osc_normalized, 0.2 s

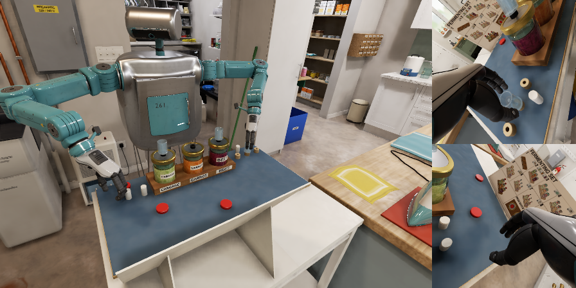R 502 -320 1024, 0 0 -100, 83 56 0, 46, tips 16 16 125, 21 77 126, 4 78 125. L 383 288 977, 0 -1 -100, -82 57 0, 48, tips 15 -15 125, 21 -78 125, 4 -79 126. Base. Camera 1086 -331 1480, -74 46 -49, 51 86 4

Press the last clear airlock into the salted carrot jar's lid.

[0.000, 0.000, 0.000, 0.000, 0.000, 0.000, 0.05, 0.000, 0.000, 0.000, 0.000, 0.000, 0.000, 0.000, 0.000, 0.000, 0.002, 0.000, -0.049, 0.000, 0.000, 0.000, -0.02, 0.000, 0.000, 0.000, 0.000, 0.000, 0.000, 0.000, 0.000, 0.000, 0.000, 0.000, 0.000]
